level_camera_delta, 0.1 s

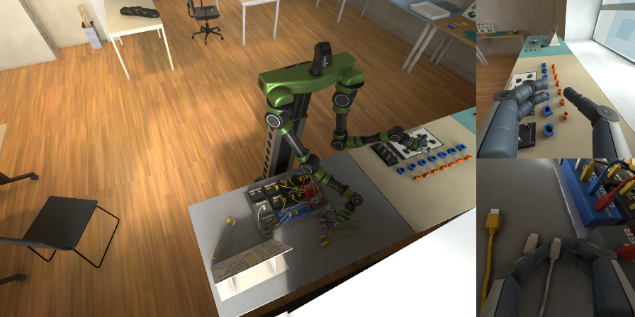R 542 1504 630, -74 67 4, -22 -30 93, 20, tips 0 -18 145, 12 18 146, -12 18 146. L 1147 1169 963, 92 34 21, 19 9 -98, 23, tips 0 21 145, 12 -20 146, -12 -20 146. Base. Camera 1520, -1 80 60, 100 1 0

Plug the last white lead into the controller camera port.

R500507500500500500495t500505499i500497499m500497499 L500500500
